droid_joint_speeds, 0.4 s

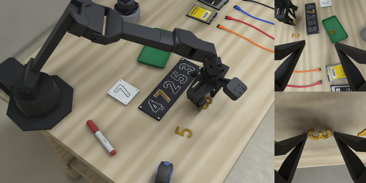R joints 42 37 76 -6 62 46, 463 -133 813, 13 0 -99, 2 100 0, 60. L joints 48 -2 112 39 43 108, 283 90 975, 1 -66 -75, -99 9 -10, 66. Camera 705 -654 1645, -42 40 -81, 74 67 -5

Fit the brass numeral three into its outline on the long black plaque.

[-0.01, 0.00, 0.00, 0.00, 0.00, -0.03, 0.42, 0.00, 0.00, 0.00, 0.00, 0.00, 0.00, 0.00]
